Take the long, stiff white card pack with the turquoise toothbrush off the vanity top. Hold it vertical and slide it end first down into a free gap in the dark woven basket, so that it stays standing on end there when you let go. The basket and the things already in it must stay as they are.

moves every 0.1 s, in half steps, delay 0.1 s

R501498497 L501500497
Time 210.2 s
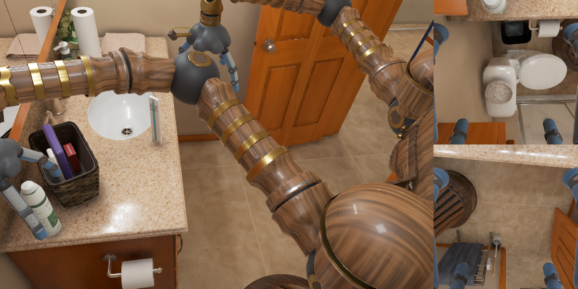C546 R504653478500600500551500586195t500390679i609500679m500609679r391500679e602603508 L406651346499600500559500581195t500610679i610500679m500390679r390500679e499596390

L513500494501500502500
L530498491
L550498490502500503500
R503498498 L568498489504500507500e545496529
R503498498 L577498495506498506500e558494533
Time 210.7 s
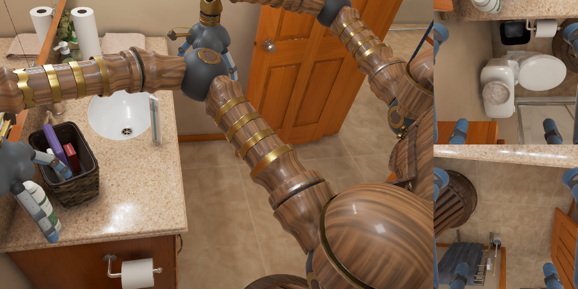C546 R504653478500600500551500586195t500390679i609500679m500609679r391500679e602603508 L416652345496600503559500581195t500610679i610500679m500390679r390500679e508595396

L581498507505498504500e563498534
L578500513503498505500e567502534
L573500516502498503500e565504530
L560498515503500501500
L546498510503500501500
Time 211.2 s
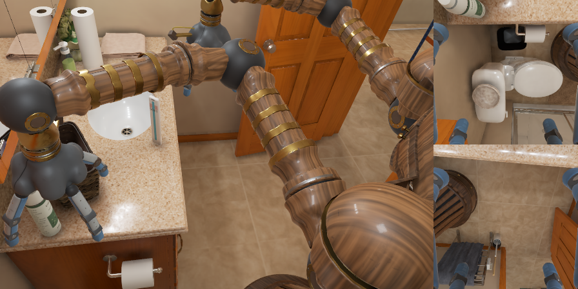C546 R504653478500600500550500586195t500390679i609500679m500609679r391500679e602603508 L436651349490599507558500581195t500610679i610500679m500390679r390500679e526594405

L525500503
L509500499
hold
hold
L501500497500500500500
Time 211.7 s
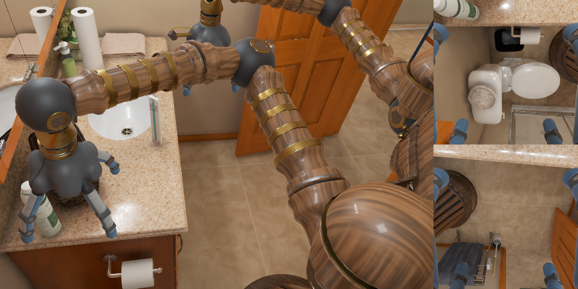C546 R504653478500600500550500586195t500390679i609500679m500609679r391500679e602603508 L439651350490599507558500582195t500610679i610500679m500390679r390500679e529595406

hold
L502498496
L503498493
hold
hold
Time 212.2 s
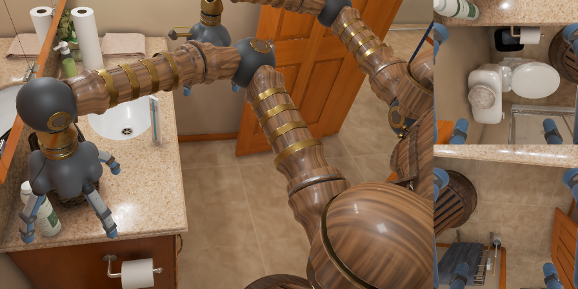C546 R504653478500600500551500586195t500390679i609500679m500609679r391500679e602603508 L439651350490599507558500582195t500610679i610500679m500390679r390500679e529595406

hold
Li503500499r497500499
Li513500495r487500495
Li523500489r477500489
Li529500483r471500483
Li523500484r478500484
Li512500490r488500491
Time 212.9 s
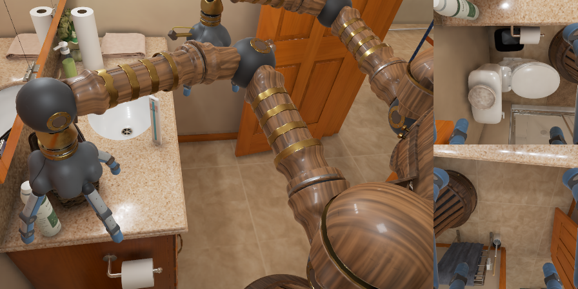C546 R504653478500600500551500586195t500390679i609500679m500609679r391500679e602603508 L439651350490599507558500582195t500610679i637500665m500390679r363500665e529595406

Li505500495r495500496
Li505500496
Li505500496r496500496
Lr498500498
Li503500497e489528502
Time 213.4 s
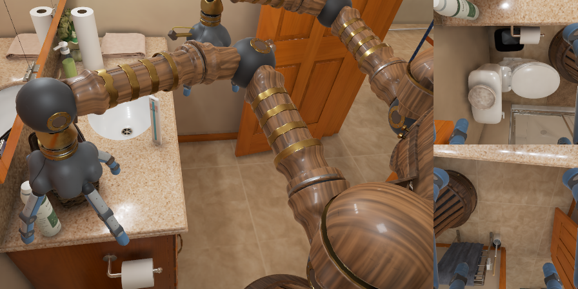C546 R504653478500600500551500586195t500390679i609500679m500609679r391500679e602603508 L439651350490599507558500582195t500610679i644500659m500390679r355500658e529595406

Le486544504
L500500496e482544501
R501498497 L501498497t500497500m500502500e488540503
R514498508e513486502 L507500512501500502500t500492500m500508500e510514505
R530498522e535468504 L516502530503500505500t500488500m500512500e534498510
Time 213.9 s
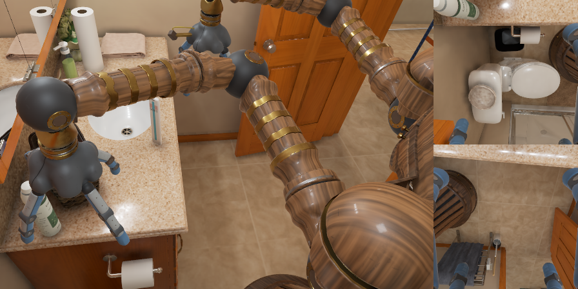C546 R504653478500600500550500586195t500390679i609500679m500609679r391500679e604602508 L439651350490599507558500582195t500608679i646500657m500392679r354500657e528603407

R548496536e549478508 L527500556505498509500t500490500m500511500e558504518
R557496547e557498512 L534502575506498510500t500493500m500511500e576518521
R561498554e561508512 L538504585506498510500t500495500m500511500e582522520
R561500554e560512510 L538506589507498512500t500495500m500511500e588524517
R558498553e559510509 L535506591509498511500t500494500m500511500e590528513
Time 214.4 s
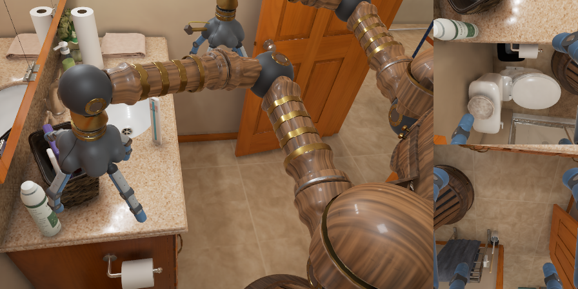C546 R518653491499600500550501586195t500390679i609500679m500609679r391500679e622600511 L447652370481598511556501583163t500593679i646500657m500411679r354500657e550607413

R560498552e559508504 L535506589509500511500t500493500m500511500e586528511
R560498552e559510504 L534508587509500511500t500492500m500511500e586530504
R563498553e558510502 L535508589509498511500t500492500m500512500e583532498
R563498553e556508499 L535508591507498512500t500492500m500512500e580534500
R560498552e553508498 L533510592507500512500t500492500m500512500e577534493
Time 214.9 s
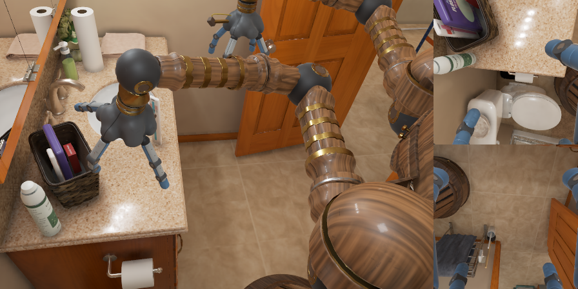C546 R535653507499600500550501586195t500390679i609500679m500609679r391500679e640602512 L455654396471594518554501584134t500581679i646500657m500428679r354500657e574615414

R557498552e551498495 L533510592510500513500t500492500m500512500e569540491
R555498548e552474489 L530512592510498513500t500492500m500512500e559558490
R545496538e540472489 L529512590509498511500t500491500m500512500
R532496525e525490494 L527514591509500511500t500489500m500513500
R516498511 L526516592509500511500t500488500m500513500
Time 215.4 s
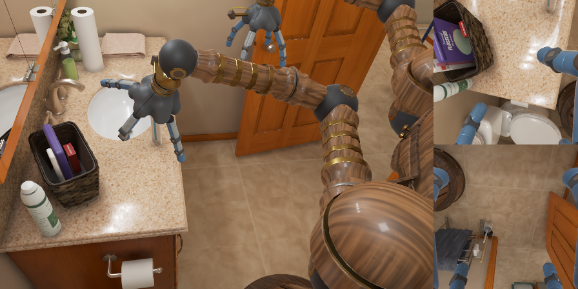C546 R549653521499600500550501586195t500390679i609500679m500609679r391500679e653598510 L463657424460589523553501585102t500568679i646500657m500446679r354500657e592627411

L524518593510500513500t500488500m500512500
L521520592510500513500t500487500m500506500
L518522592509500511500t500487500m500504500e517560485
L514526592510500513500t500487500e502574485
L508530591510498513500t500497499i499500501m500506498r501500501e501564486
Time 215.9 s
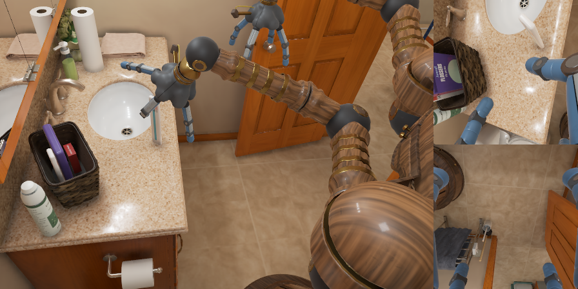C546 R550653522500600500551500586195t500390679i609500679m500609679r391500679e653598510 L468663451451582529551501586069t500547679i646500657m500459679r354500657e599642407

L503532582508500509500t500491496i494500505m500516494r505500504
L498530574507500507500t500498499i500500501m500502499r500500499
L494526555504500507500t500491498i497500502m500507497r503500502
L493518535503502505500t500488497i493500506m500511495r506500505
L495508515t500501502i503500498m500493503r498500499
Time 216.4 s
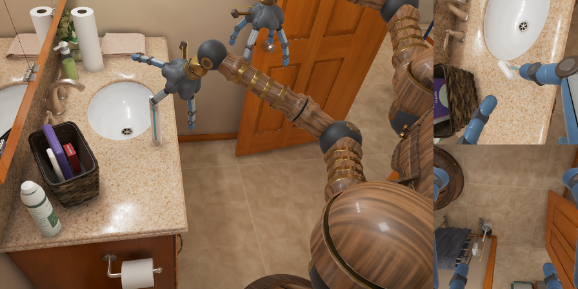C546 R550653522500600500550500586195t500390679i609500679m500609679r391500679e653598510 L468672472444577532550501587048t500537677i643500660m500469675r357500660e597650406

Lt500506503r496500497
hold
hold
Lm500498500r499500499
hold
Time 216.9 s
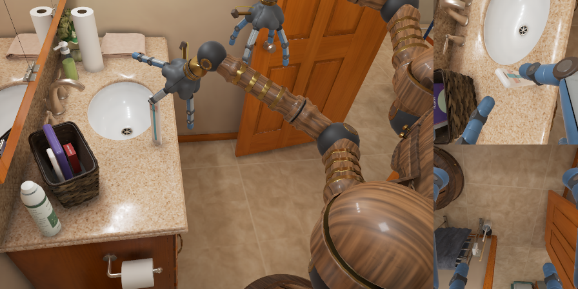C546 R550653522500600500551500586195t500390679i609500679m500609679r391500679e653598510 L468672473444576533551500586059t500540679i645500658m500460679r354500658e597650406

hold
R501496495 L498496497
hold
R500496496
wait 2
L495508499500498500500t500495500m500505500
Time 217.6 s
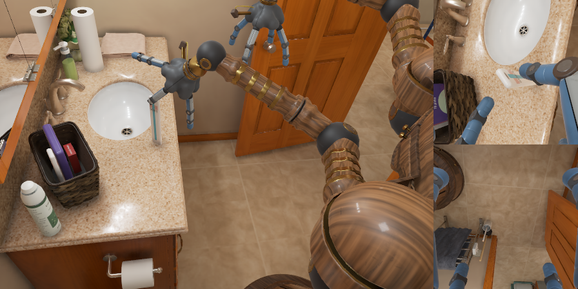C546 R550653522500600500551500586195t500390679i609500679m500609679r391500679e653597510 L467672473444576533551500586060t500540679i645500658m500460679r354500658e596650406

L487518501t500489500m500510500
L483524503500498500500t500488500m500512500
L483524503t500495500m500505500
L483522503503498501500t500495498i499500500m500508497r502500502
L487518501t500498500i501500499m500502500r499500500
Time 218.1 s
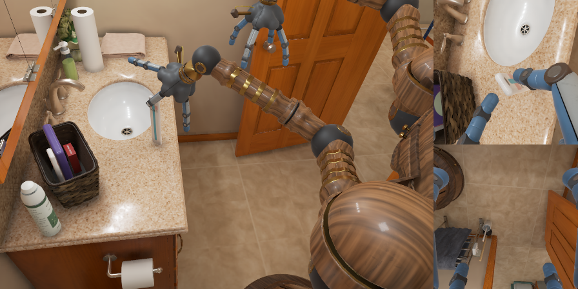C546 R550653522500600500550500586195t500390679i609500679m500609679r391500679e653597510 L463679475443576532549500587037t500528679i644500659m500471678r354500658e592653406

L495510499t500498499m500503499r500500501
L498502497500500500500t500493497i501500499m500510496r503500503
L501498497t500499501i503500497m500501501r500500499
Lt500501500m500500501r499500499
Lt500497499i501500499m500505498r503500502
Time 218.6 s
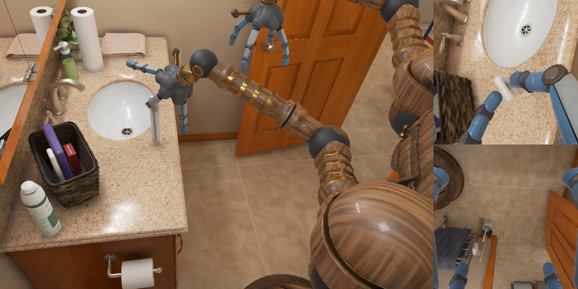C546 R550653522500600500551500586195t500390679i609500679m500609679r391500679e653597510 L462680475443576532549500587028t500524678i642500661m500476678r355500658e592654406

Lt500497501i504500496m500502501r499500499
Lt500498502i504500496m500502502
Lt500498501m500500502r497500498
Lt500495500m500504500
Lt500495500m500505500
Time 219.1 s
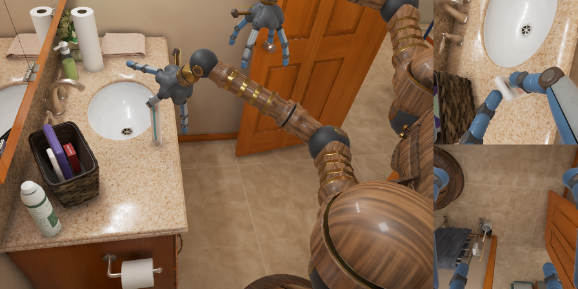C546 R550653522500600500551500586195t500390679i609500679m500609679r391500679e653597510 L462680475443576532549500587019t500519679i641500662m500480679r353500657e592654406

Lt500496500m500505500
Lt500495500m500505500
Lt500495500m500505500
Lt500498498m500505497
Lt500493495i502500499m500513492r503500503
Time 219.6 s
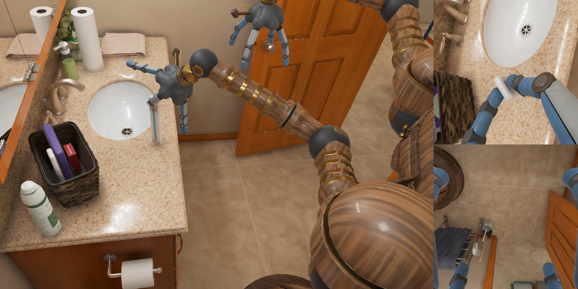C546 R550653522500600500550500586195t500390679i609500679m500609679r391500679e653597510 L462680475443576532549500587010t500515680i641500662m500484680r354500657e592654406

Lt500487491i498500502m500521486r507500506
Lt500485491i493500505m500521487r509500508
Li492500506r508500506
Li492500506r508500506
Li492500505r507500505
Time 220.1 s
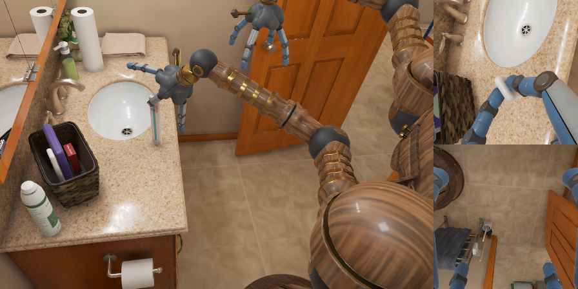C546 R550653522500600500551500586195t500390679i609500679m500609679r391500679e653597510 L462680475443576532549500587008t500514678i634500667m500486678r368500669e592654406

Li492500505
Li493500504
L500494496i493500504r499500499
L500478496i493500504e497482507
L500458496500504500500
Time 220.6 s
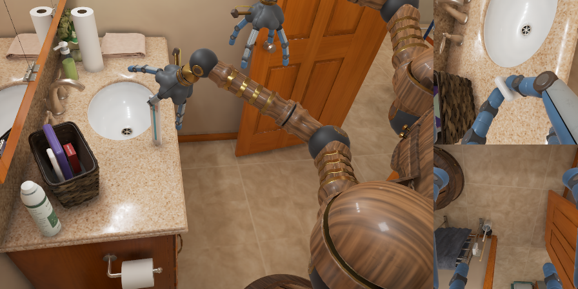C546 R550653522500600500551500586195t500390679i609500679m500609679r391500679e653597510 L462678475443576532549500587008t500514678i622500674m500486678r375500674e592652406

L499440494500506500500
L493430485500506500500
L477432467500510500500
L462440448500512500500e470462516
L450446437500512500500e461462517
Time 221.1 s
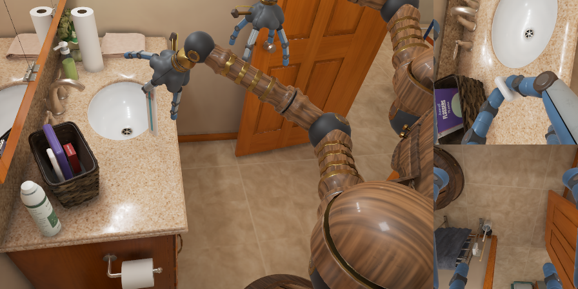C546 R550653522500600500551500586195t500390679i609500679m500609679r391500679e653597510 L457662469446576536556500583008t500514678i620500676m500486678r376500674e588643410

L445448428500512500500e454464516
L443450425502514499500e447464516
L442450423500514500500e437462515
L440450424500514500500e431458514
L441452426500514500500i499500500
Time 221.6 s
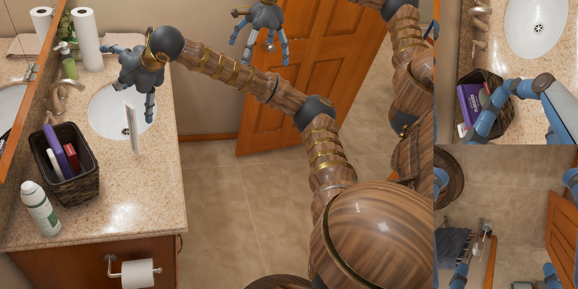C546 R550653522500600500550500586195t500390679i609500679m500609679r391500679e653597510 L442648449451576543567500574000t500508675i620500676m500494674r376500674e573632414

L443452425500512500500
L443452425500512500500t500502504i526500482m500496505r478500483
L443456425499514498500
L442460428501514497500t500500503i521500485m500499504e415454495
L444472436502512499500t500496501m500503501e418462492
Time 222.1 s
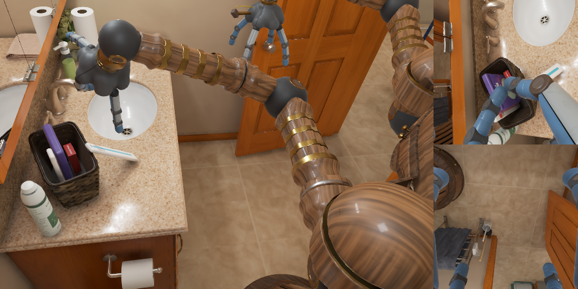C546 R550653522500600500550500586195t500390679i609500679m500609679r391500679e653597510 L426636430458576549576500565000t500510679i644500660m500490679r361500664e551620414

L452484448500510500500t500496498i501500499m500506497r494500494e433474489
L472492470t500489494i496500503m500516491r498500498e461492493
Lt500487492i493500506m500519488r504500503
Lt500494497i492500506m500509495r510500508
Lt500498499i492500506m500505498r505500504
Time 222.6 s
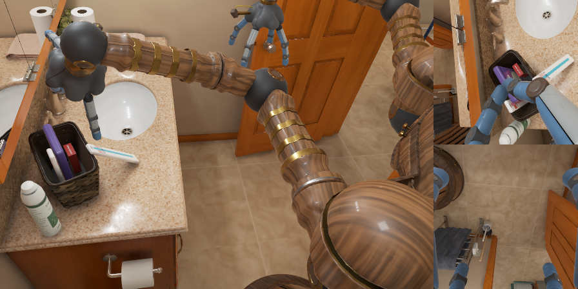C546 R550653522500600500550500586195t500390679i609500679m500609679r391500679e653597510 L420634423460576551579500562000t500507678i639500663m500493679r367500668e542617412

Li492500506m500504498r499500499
Lt500498498i492500505r496500497
R500498496 L502502499500496500500t500500499i495500503m500502498r495500496
L507510503500486500500t500513501i504500497m500488500r491500493
L512516509500476500500t500525501i513500491m500476500
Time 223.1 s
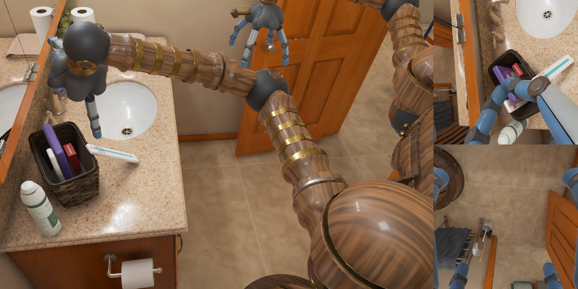C546 R550653521500600500550500586195t500390679i609500679m500609679r391500679e653597510 L420635424458576549576500566001t500511679i631500669m500491678r366500667e544619413

L516522514500468500500t500529500i515500489m500470501
L517524516501464502500t500521499i510500492m500475500r495500496
L516526514501464502500r495500496
L514526512500464500500m500494500r495500496
L513526513500464500500r495500495e544532499
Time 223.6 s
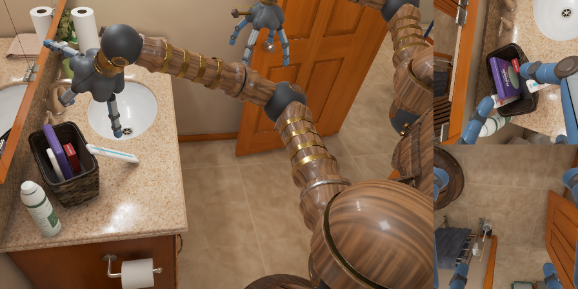C546 R550653522500600500551500586195t500390679i609500679m500609679r391500679e653597510 L424642428444576533550499586063t500541679i645500658m500459678r358500661e558629414

L514526515498464501500t500499500
L516526514499464503500t500499500r496500496
L514530512499464503500r497500497
L512534512500466500500r497500497
L509536511500464500500
